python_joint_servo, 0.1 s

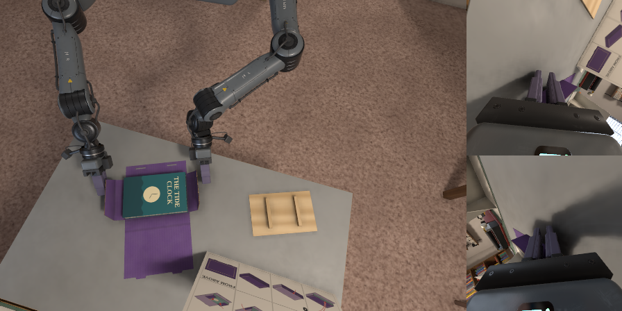R joints 82 26 -102 51 -26 -6 11, 815 -210 25, 72 20 -67, -64 -18 -74, 12. L joints 82 17 -96 69 -55 -48 56, 723 121 25, 71 20 -67, 65 18 74, 14. Torso joints 383. Base. Camera 975 200 890, -38 0 -93, -14 99 6
right.servo_j([1.436, 0.446, -1.789, 0.899, -0.456, -0.103, 0.196])
right.gripper.move(0.012)
left.servo_j([1.423, 0.291, -1.684, 1.209, -0.953, -0.830, 0.984])
left.gripper.move(0.014)
torso.move(0.383)
base.move(0.000, 0.000, 0.000)

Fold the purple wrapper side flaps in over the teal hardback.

right.servo_j([1.436, 0.446, -1.788, 0.898, -0.456, -0.102, 0.195])
left.servo_j([1.423, 0.292, -1.683, 1.210, -0.952, -0.830, 0.983])
left.gripper.move(0.011)
